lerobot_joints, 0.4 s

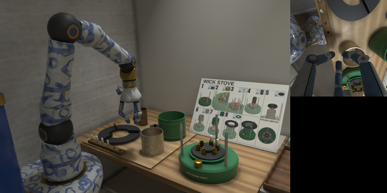R joints -84 -13 -96 123 -16 57 48, 377 -109 171, 0 0 -100, 63 -78 0, 23, tips 0 -19 147, 17 10 146, -17 10 147. Torso joints 533. Base. Camera -467 -661 559, 84 48 -27, 48 -88 -7
{"j1.pos": -83.9, "j2.pos": -13.3, "j3.pos": -95.5, "j4.pos": 122.9, "j5.pos": -15.9, "j6.pos": 56.7, "j7.pos": 48.0, "grip.pos": 16, "thumb_x.pos": 0.0, "thumb_y.pos": -19.5, "thumb_z.pos": 146.5, "index_x.pos": 16.6, "index_y.pos": 10.0, "index_z.pos": 146.5, "middle_x.pos": -16.6, "middle_y.pos": 9.5, "middle_z.pos": 146.7, "t1.pos": 532.8, "forward.pos": 0.0, "left.pos": 0.0, "turn_left.pos": 0.0}

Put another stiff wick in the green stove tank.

{"j1.pos": -107.1, "j2.pos": -11.6, "j3.pos": -102.3, "j4.pos": 132.5, "j5.pos": -15.0, "j6.pos": 45.8, "j7.pos": 65.8, "grip.pos": 16, "thumb_x.pos": 0.0, "thumb_y.pos": -18.9, "thumb_z.pos": 146.3, "index_x.pos": 16.9, "index_y.pos": 9.4, "index_z.pos": 146.3, "middle_x.pos": -16.7, "middle_y.pos": 9.4, "middle_z.pos": 146.5, "t1.pos": 532.8, "forward.pos": 0.0, "left.pos": -0.2, "turn_left.pos": 0.0}
